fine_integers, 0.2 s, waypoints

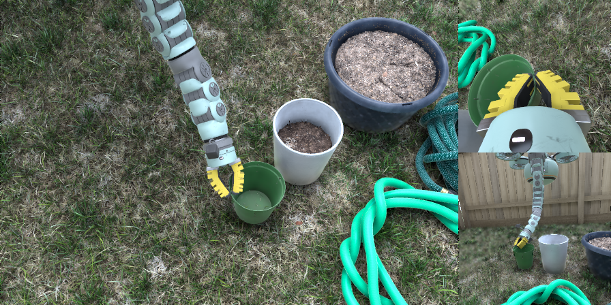R 548 -119 123, 73 -39 -56, -56 -82 -15, 1. Camera 880 -501 1108, -35 39 -85, 74 67 0
54757,-11912,12344,25013,-8795,13904,145

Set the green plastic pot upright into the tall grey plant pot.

54970,-11982,14144,25088,-8616,14126,49
